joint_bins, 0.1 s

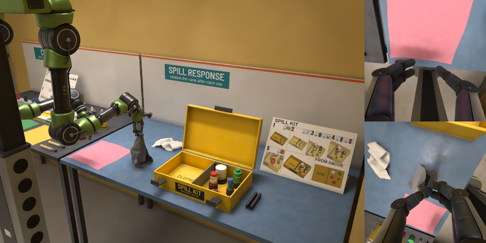R joints 10 -11 115 23 -59 145, 487 -248 1033, 18 0 -98, -92 -35 -17, 0, tips 0 3 142, 12 13 146, -12 16 145. L joints -15 -11 108 38 -86 106, 380 71 977, 0 0 -100, 0 -100 0, 40, tips 0 29 145, 12 -28 146, -12 -28 147. Torso joints 831. Base. Camera -718 -1299 1736, 78 51 -38, 54 -84 -1

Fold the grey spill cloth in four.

130 125 126 131 129 123 0 128 128 128 128 128 128 128 128 128 128 128 128 128 128 128 81 128 128 128 128 128 128 128 128 128 128 128 128 128
